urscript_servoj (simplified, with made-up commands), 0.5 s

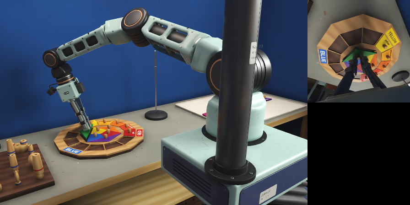R joints -5 71 44 54 -51 86 164, 602 185 59, -14 -26 -95, 86 -51 1, 12. Torso joints 359. Base. Camera -356 468 448, 81 -51 -30, -54 -84 -2
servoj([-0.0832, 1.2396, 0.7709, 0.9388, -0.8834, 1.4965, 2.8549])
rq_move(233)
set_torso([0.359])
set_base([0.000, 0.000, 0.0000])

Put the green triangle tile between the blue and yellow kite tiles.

servoj([-0.0985, 1.2659, 0.7609, 0.9032, -0.8843, 1.5007, 2.8425])
rq_move(255)
